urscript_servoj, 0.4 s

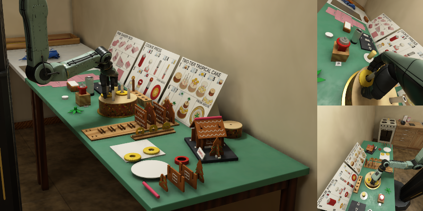R joints -28 -7 107 23 -71 -39, 410 276 95, 0 1 -100, 43 90 1, 60, tips 20 16 149, 30 95 150, 8 95 150, -13 52 68. Torso joints 791. Base. Camera 53 -2196 855, 23 92 -32, 97 -25 0
servoj([-0.4827, -0.1168, 1.8744, 0.4022, -1.2342, -0.6783])
rq_move(122)
set_thumb([0.020, 0.016, 0.149])
set_index([0.030, 0.095, 0.150])
set_middle([0.008, 0.095, 0.150])
set_ring([-0.013, 0.052, 0.068])
set_torso([0.791])
set_base([0.000, 0.000, 0.0000])

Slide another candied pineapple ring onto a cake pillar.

servoj([-0.4842, -0.1164, 1.8704, 0.4017, -1.2293, -0.6784])
rq_move(118)
set_thumb([0.020, 0.015, 0.149])
set_index([0.031, 0.096, 0.150])
set_middle([0.008, 0.096, 0.150])
